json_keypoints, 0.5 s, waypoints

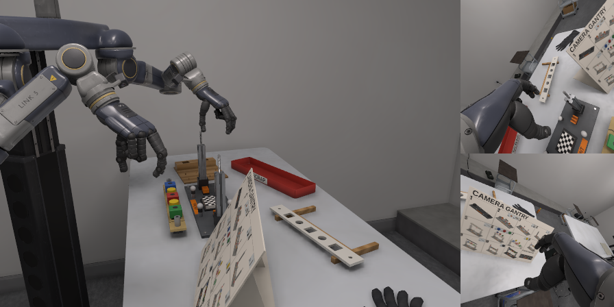R 431 -212 1103, 0 0 -100, 100 2 0, 67, tips 15 6 125, 24 88 125, 7 87 125, -10 40 66, -21 39 60. L 406 261 1079, 0 0 -100, -100 0 0, 74, tips 15 -2 124, 24 -91 125, 7 -91 125, -10 -40 66, -22 -39 60. Base. Camera 848 -802 1340, -33 90 -29, 94 34 -2
{"right": {"points": [430.8, -211.8, 1223.3, 387.7, -212.5, 1103.2, 474.3, -211.0, 1103.4], "thumb": [14.8, 5.9, 124.9], "index": [23.8, 87.6, 125.1], "middle": [6.6, 87.4, 125.5], "ring": [-9.5, 40.2, 66.2], "little": [-21.0, 38.6, 59.7]}, "left": {"points": [405.5, 260.3, 1198.8, 358.8, 260.7, 1078.7, 452.7, 260.7, 1078.9], "thumb": [15.2, -2.1, 124.2], "index": [24.0, -91.1, 125.1], "middle": [6.6, -90.9, 125.0], "ring": [-10.2, -39.8, 65.9], "little": [-21.6, -39.5, 59.6]}, "base": [0.0, 0.0, 0.000]}

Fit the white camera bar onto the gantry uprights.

{"right": {"points": [430.5, -211.7, 1223.3, 387.5, -212.5, 1103.2, 474.1, -211.0, 1103.4], "thumb": [14.8, 6.2, 124.9], "index": [23.7, 87.4, 125.9], "middle": [6.5, 86.9, 125.5], "ring": [-9.5, 40.2, 65.6], "little": [-20.7, 38.6, 59.8]}, "left": {"points": [405.1, 260.3, 1198.9, 358.1, 260.7, 1078.8, 452.8, 260.7, 1079.1], "thumb": [15.2, -1.9, 124.2], "index": [23.9, -91.9, 125.0], "middle": [6.5, -91.1, 125.1], "ring": [-10.2, -39.8, 65.8], "little": [-20.8, -39.5, 59.0]}, "base": [36.4, 2.5, -0.274]}
